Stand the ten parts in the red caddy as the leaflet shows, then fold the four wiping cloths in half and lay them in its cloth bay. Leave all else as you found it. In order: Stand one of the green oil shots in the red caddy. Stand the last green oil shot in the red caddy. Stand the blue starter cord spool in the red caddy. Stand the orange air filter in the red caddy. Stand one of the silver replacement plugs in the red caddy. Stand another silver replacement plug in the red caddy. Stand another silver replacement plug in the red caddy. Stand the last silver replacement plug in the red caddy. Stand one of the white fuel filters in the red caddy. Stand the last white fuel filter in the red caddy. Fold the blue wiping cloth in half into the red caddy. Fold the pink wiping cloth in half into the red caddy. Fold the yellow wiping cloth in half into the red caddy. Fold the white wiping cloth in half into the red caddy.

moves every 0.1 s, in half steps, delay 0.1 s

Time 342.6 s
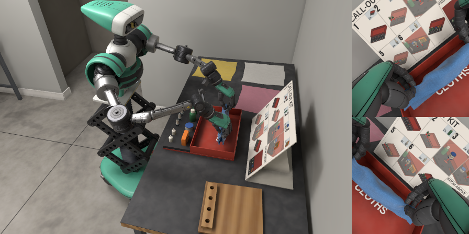C539 R542716493502600509600499494000t517544622i521559625m504559625r488554622l472557609e434682479 L554716537498600492408501540000t517454621i522439625m505442624r487445622l472443609e504686630

R496440517498504499500 L501440516498504499500e511472515
R499440529500506500500 L505440528500506500500
R503446541 L507446542
R508462555500502500500e521484508 L511462554500502500500
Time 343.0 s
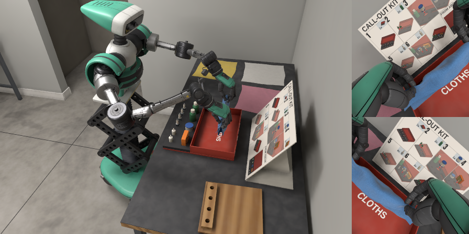C539 R542704498503600508600498491000t517544622i521559625m504559625r488554622l472557609e437679479 L555704542498600491410502543000t517454621i522439625m505442624r487445622l472443609e506682634

R512476562 L512478562
R515490569 L515490566
R515496569 L515496569
R516500568 L515498569
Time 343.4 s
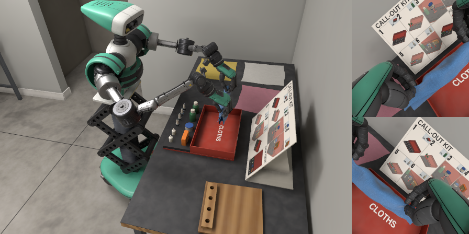C539 R546701514503600508599498490000t517544622i521559625m504559625r488554622l472557609e443678482 L559701558498600491410502543000t517454621i522439625m505442624r487445622l472443609e508683646

R516500568 L513500568
R515500569 L515500566
R515498569 L516500568e497502557
R515500569 L515500569
